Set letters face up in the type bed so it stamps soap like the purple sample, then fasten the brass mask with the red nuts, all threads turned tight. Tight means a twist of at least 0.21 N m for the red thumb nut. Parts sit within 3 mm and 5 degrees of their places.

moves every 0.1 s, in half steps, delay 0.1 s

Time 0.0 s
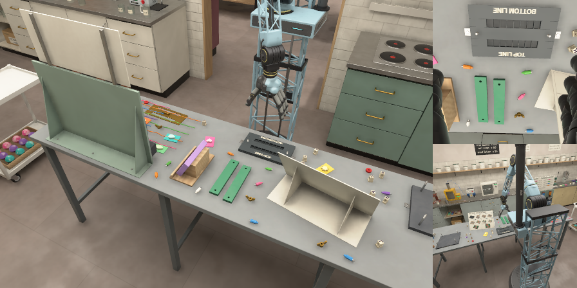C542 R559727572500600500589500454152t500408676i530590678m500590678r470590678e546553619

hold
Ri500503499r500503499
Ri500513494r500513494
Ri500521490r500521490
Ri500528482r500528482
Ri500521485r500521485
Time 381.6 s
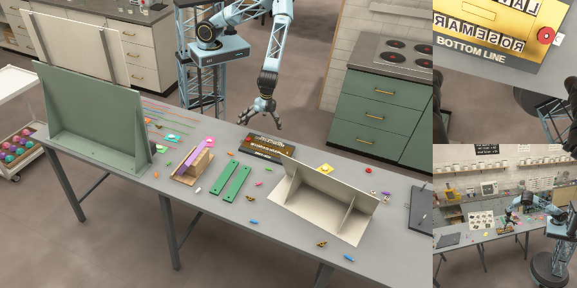C542 R564771597498600501402498517152t500408676i530625657m500590678r470625656e582628682

R502500500 B500500568
B500500572
R500500500500498500500 B500500575
R500500502 B500500577
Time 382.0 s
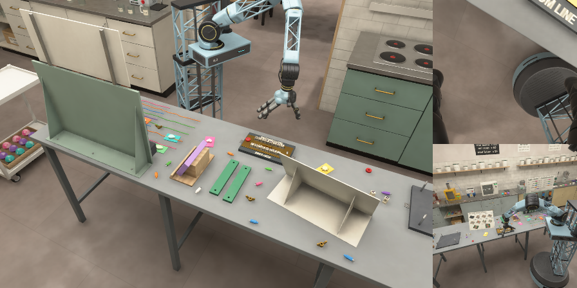C542 R593771617498600500400498497152t500408676i530625657m500590678r470625656e592629703

B500500577
B500500575
B500500571
B500500567
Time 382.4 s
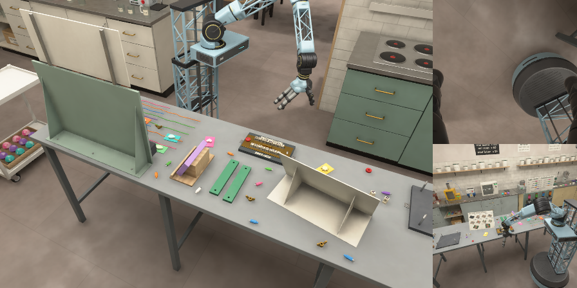C542 R619771646498600500404497473152t500408676i530625657m500590678r470625656e599629730

B500500561
B500500554
R498500498 B500500546
B500500537
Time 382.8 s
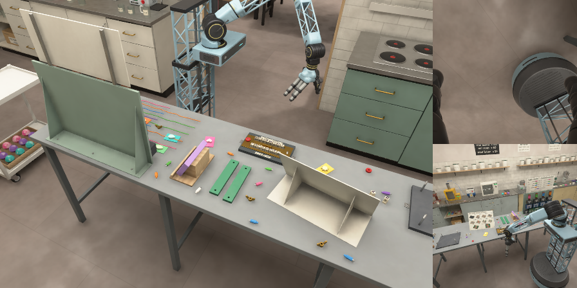C542 R635771671498600499410497457152t500408676i530625657m500590678r470625656e600629752

R498500498 B500500528
B500500518
R499500496500502500500
hold
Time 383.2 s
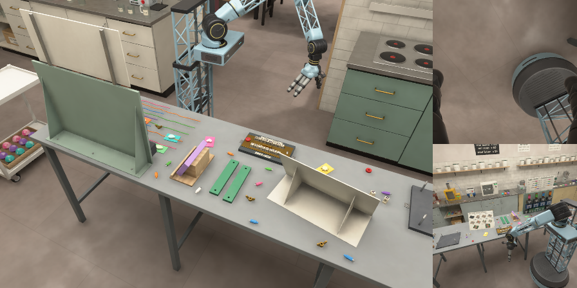C542 R640771683498600499413497451152t500408676i530625657m500590678r470625656e599629762

hold
hold
hold
B502500500
B508500500
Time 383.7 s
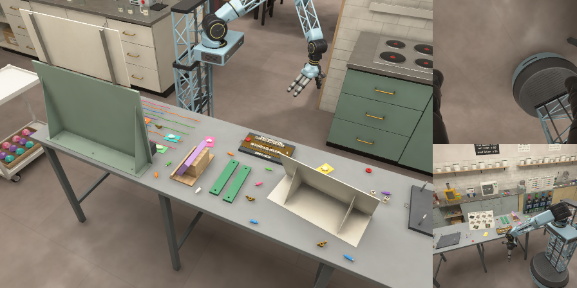C542 R639771682498600499413497451152t500408676i530625657m500590678r470625656e599629762

B516500500
B525500500
B533500501
B540500501
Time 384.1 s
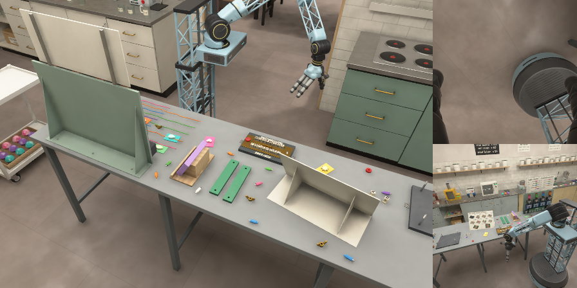C542 R645771679498600499413498451152t500408676i530625657m500590678r470625656e605629759

B547500501
B554500500
B560500500
B564500500
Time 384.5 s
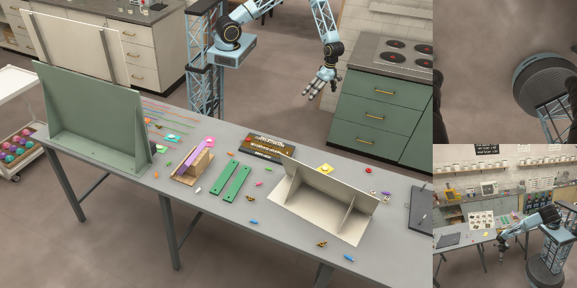C542 R663771671498600499413498451152t500408676i530625657m500590678r470625656e623629751

B568500500
B570500500
B571500500
B571500500
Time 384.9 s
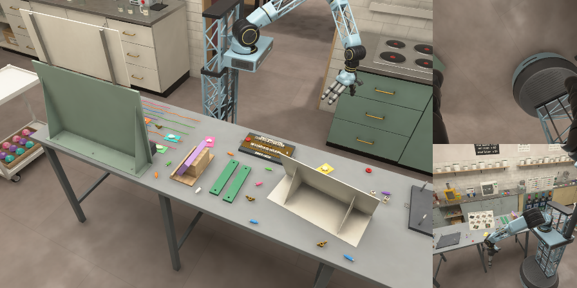C542 R689771659498600499413497451152t500408676i530625657m500590678r470625656e649629739

B571500500
B569500500
B566500500
B562500500
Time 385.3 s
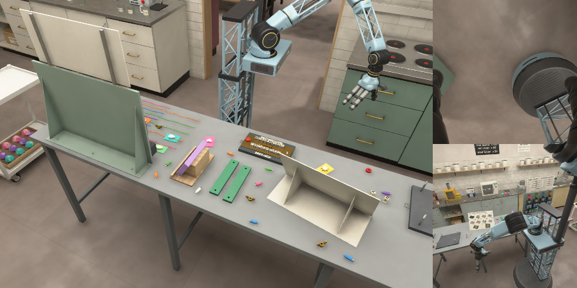C542 R717771647498600499413497451152t500408676i530625657m500590678r470625656e676629727

B557500500
B551500499
B544500499
B537500500
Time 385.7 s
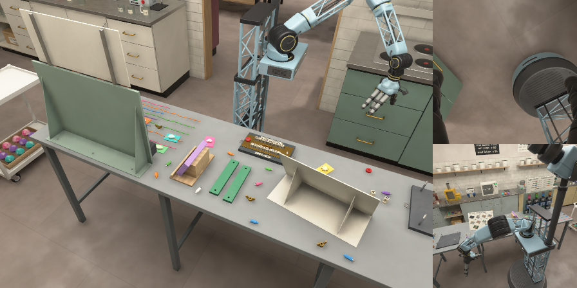C542 R739771636498600499413497451152t500408676i530625657m500590678r470625656e699629717

B529500500
B520500500
B511500500
hold
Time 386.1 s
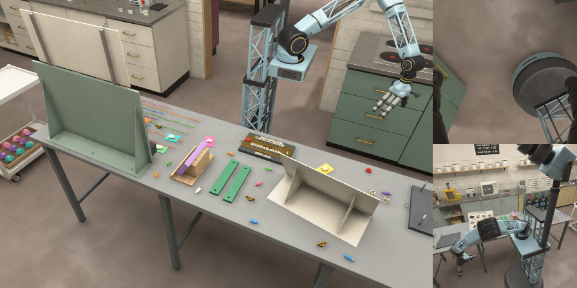C542 R751771631497600499413497451152t500408676i530625657m500590678r470625656e711629711

hold
hold
hold
R500484500t500502500m500499500
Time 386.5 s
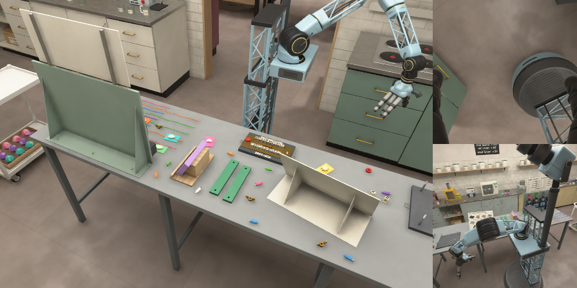C542 R752771631498600499413497451152t500408676i530625657m500590678r470625656e712629711

R497466497t500505500m500495500
R486456479t500508500m500492500
R473458455500496500500t500510500m500490500
R453476425500490500500t500511500m500490500
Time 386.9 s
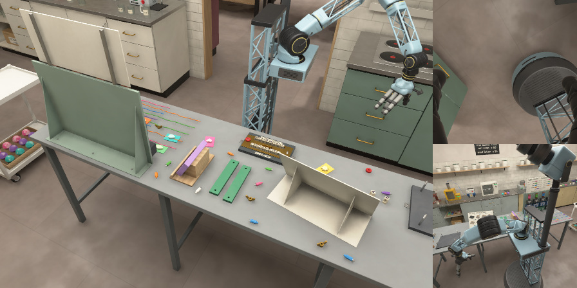C542 R751765629498600499413497451150t500412676i530625657m500585678r470625656e709625710

R437492403500486500500t500510500m500489500e503488429
R431504391500484502500t500508500m500489500
R431510391500482502500t500506500m500489500
R429512391500480502500t500505500m500489500
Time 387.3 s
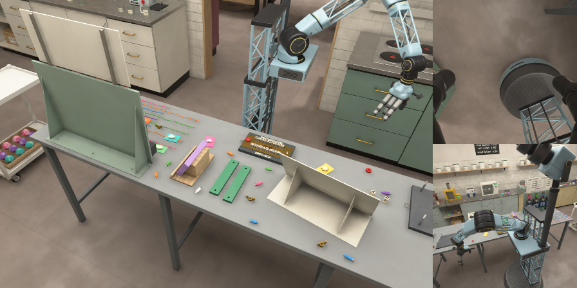C542 R739763610498600498418497443125t500424676i530625657m500572678r470625656e709622696

R429512391498480500500t500506500m500489500e500504406
R431512391498482500500t500507500m500489500e497508407
R431512393498482500500t500508500m500489500e494510405
R429512391498482500500t500509500m500488500
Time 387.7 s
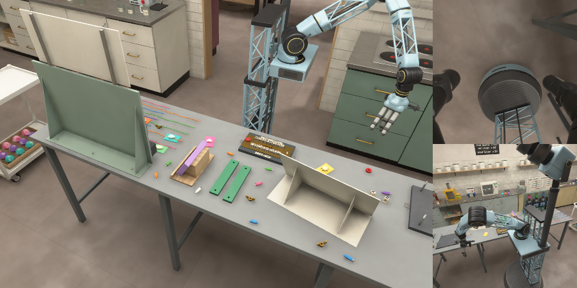C542 R724765587498600498427497431106t500430676i530625657m500559678r470625656e709622675

R429512391498480502500t500509500m500488497
R431514391498480502500t500509499m500488491
R431516393498482500500t500509500m500489487e478520401
R433522394500482500500t500509500m500490485e478528403
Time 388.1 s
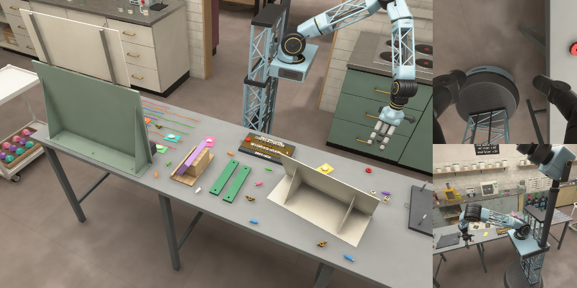C542 R709768563497600497438496421081t500439676i530625657m500544675r470625656e705625654

R434528398498482500500t500509500m500490490e477532405
R446538415498488500500t500509496m500496494
R458546438498492500500t500511491m500497498
R476546466t500511486m500498499
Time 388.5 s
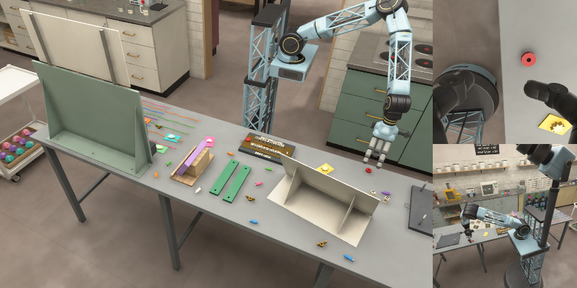C542 R695775542498600497449496414060t500449676i530625657m500532661r470625656e701632633

R492538488t500511485
R500520500t500510489
Rt500506499i500498502m500494498r500498501
Rt500496504i500499500m500499500r500499500
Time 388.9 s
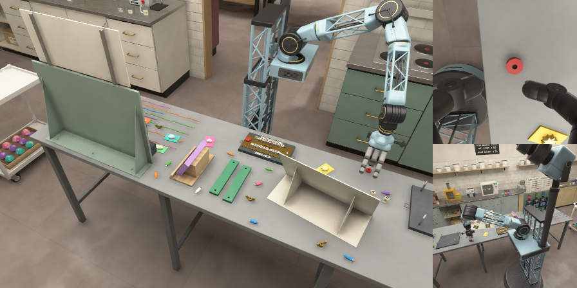C542 R692783537498600497450496413044t500464660i530625657m500531660r470625656e700637626

Rt500497500m500501501
Rt500501497i500501499m500503501
Rt500504496
R496514491i500499501m500494498r500500501
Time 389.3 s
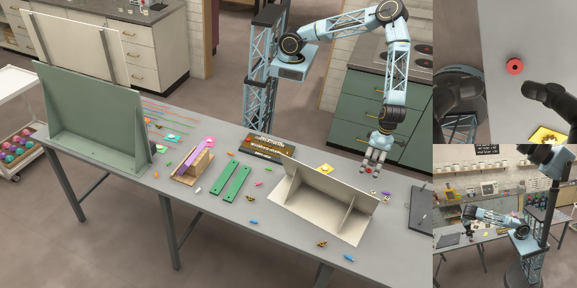C542 R692782537498600496450496414043t500463660i530624657m500530660r470624657e700637627

R485538472500496500500t500507498i500493506m500485494r500497503
R484554470t500501500i500500501m500501500r500500501
R490554481
R498542498
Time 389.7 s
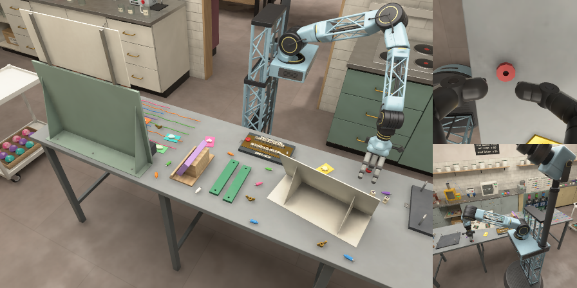C542 R690789533498600497452496413029t500469657i530621660m500521657r470623658e699642621

R502532502i500502498e508524493
R500522500
R500516500
hold
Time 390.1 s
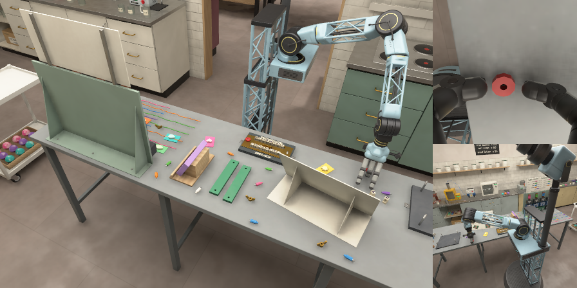C542 R690797533498600496452496413040t500467658i530624657m500530660r470625657e700647618

hold
Rt500503500m500499500
Rt500506500m500496500
R498504500t500506501
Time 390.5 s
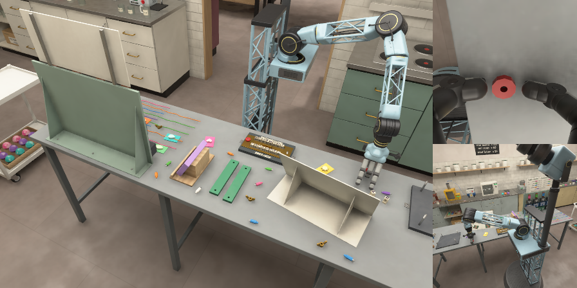C542 R690798533498600496452496413039t500468657i530624657m500530660r470625657e700648618

Rm500496501
Rm500496501
Rm500495500
Rt500502501m500495500
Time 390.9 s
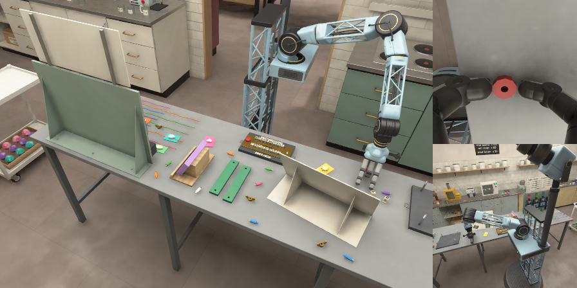C542 R690798533498600496452496413029t500473658i530624657m500525660r470625657e700648618

Rt500503500m500495499
Rt500499500m500499499
Rt500501499i500498503m500497498r500498501
Rt500502499i500495505m500494497r500494505
Rt500503499i500493506m500493497r500493506
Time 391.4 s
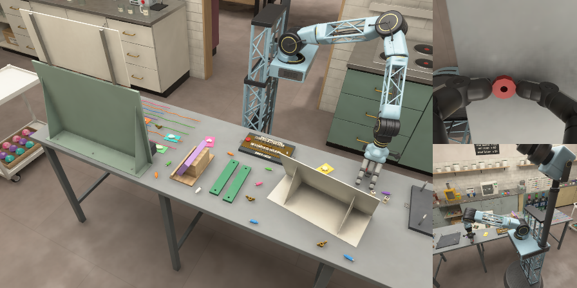C542 R690798533498600496452496413026t500473657i530624657m500523660r470624658e699648618

Rt500504499i500492506m500493497r500492506
Rt500505499i500492506m500493498r500492506
Ri500492506r500492506
Ri500492505r500492505
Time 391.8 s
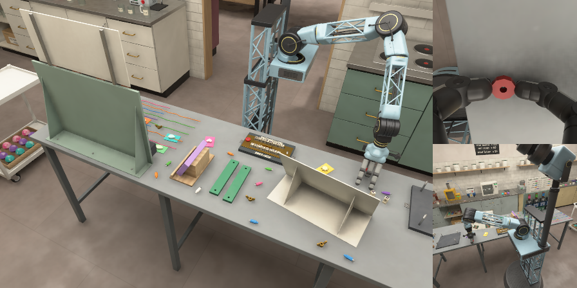C542 R690798533498600496452496413024t500473657i530616664m500521659r470615665e700648618

Ri500492505m500493497r500492505
R500504502i500505496r500505496
Ri500505496r500505496
hold
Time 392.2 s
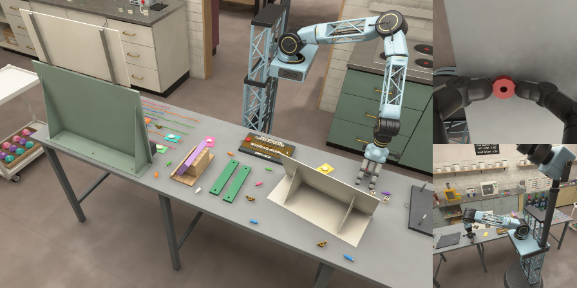C542 R689798532498600495452495413024t500474657i530611667m500521660r470611667e700648618

Rt500502500i500505496m500492497r500505496
hold
hold
Rr500502498
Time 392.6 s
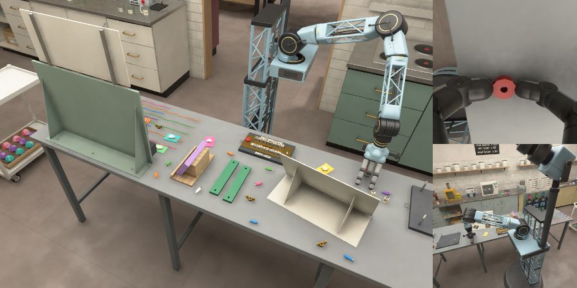C542 R689798533498600496451496413024t500474657i530618662m500522660r470618662e700648618

Ri500501499
Ri500501499
Rr500500501
Rr500499501
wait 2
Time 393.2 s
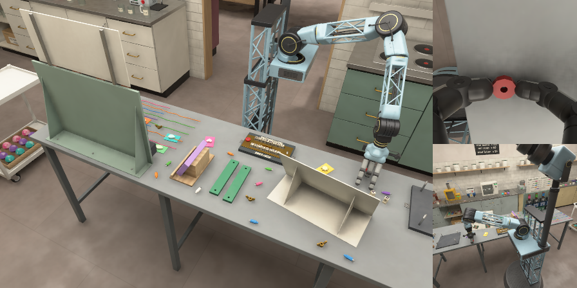C542 R689798533498600496452496413024t500474657i530620660m500522660r470619661e700648618

R500488502
R500468502
R496442501i500500501r500501499
R487422505500498500500
R461412512500492500500i500501500
